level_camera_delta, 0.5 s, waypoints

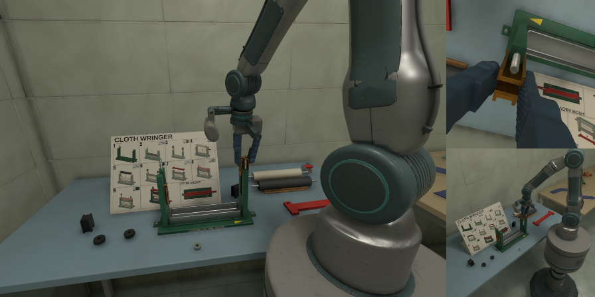R 50 261 633, -2 99 15, -99 0 -14, 25. Base. Camera 481, -1 33 95, 100 2 0

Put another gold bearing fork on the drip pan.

R500557499500500500475
